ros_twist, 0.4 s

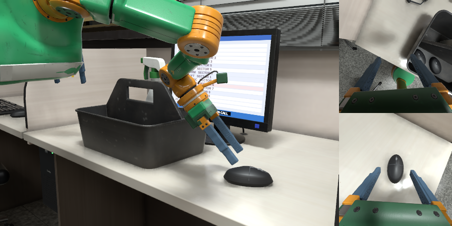R 404 -270 67, 29 -56 -78, -89 -47 0, 80. L 321 312 204, 22 14 -97, 55 -83 1, 80. Camera -232 -710 299, 69 70 -18, 72 -70 -1

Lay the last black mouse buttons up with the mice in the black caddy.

right_twist: {linear: {x: 0.007, y: -0.017, z: -0.033}, angular: {x: 0.00, y: 0.00, z: 0.00}}
right_gripper: {position: 0.080}
left_twist: {linear: {x: -0.001, y: 0.000, z: -0.001}, angular: {x: 0.00, y: 0.00, z: 0.00}}
left_gripper: {position: 0.080}
